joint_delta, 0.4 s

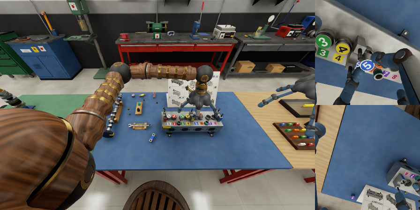R joints 69 102 -80 98 103 -98 -59, 652 -456 302, 0 0 -100, 0 100 0, 195, tips 0 -110 179, 146 0 157, 0 109 179, -146 0 157. L joints 23 89 -88 104 90 -84 -95, 621 -64 150, 1 -14 -99, 100 6 0, 25, tips 0 23 178, 116 0 176, 0 -22 178, -115 0 177. Torso joints 267. Base. Head 20 46. Camera 113 25 693, 65 24 -72, 35 -94 0

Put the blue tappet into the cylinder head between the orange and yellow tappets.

Rt500500500i500500500r500500500 L501483487501480511499485t500495498i500500501m500506497r499500500 B500500500
